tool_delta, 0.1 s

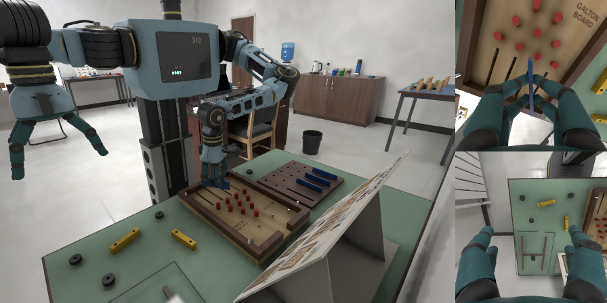R -317 177 383, 0 100 0, 74 0 67, 112, tips 19 -66 131, 19 66 131, -19 66 131, -19 -66 131. L -48 388 628, 1 100 0, -36 0 -93, 0, tips 19 7 131, 19 -9 131, -19 -8 131, -19 9 131. Base. Camera 1256, -1 41 91, 100 2 0

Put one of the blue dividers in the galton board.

R500500500500500500500i500500500r500500500 L465516512500500544499t500487494i500520490m500519490r500482491 B500500500
